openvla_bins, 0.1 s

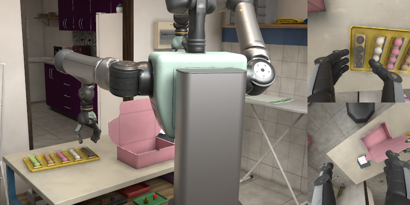R 127 -171 1686, -1 98 21, -98 3 -18, 126, tips 0 -75 145, 23 74 147, 0 74 147, -23 74 147. L -330 184 1751, -2 98 20, -86 9 -50, 49, tips 0 34 145, 23 -32 147, 0 -32 147, -23 -32 147. Base. Camera 1484, 1 -98 -21

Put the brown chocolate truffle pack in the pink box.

128 128 128 128 128 128 255 128 128 128 128 128 128 128 128 128 128 128 128 127 131 129 128 126 128 99 128 128 128 128 128 128 128 128 128 128 128 128 128 128 128
